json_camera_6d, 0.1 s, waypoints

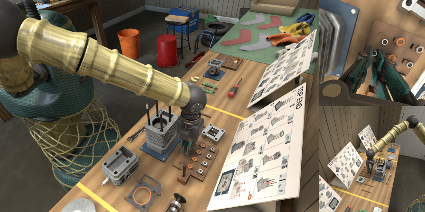R 107 154 748, 4 75 66, 87 30 -40, 10. Base. Camera 655, -4 -75 -66
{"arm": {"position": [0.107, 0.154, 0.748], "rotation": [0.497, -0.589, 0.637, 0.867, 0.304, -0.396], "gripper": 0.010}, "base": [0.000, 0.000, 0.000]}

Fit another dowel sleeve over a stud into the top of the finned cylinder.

{"arm": {"position": [0.093, 0.084, 0.699], "rotation": [0.497, -0.589, 0.637, 0.867, 0.302, -0.396], "gripper": 0.008}, "base": [0.000, 0.000, 0.001]}
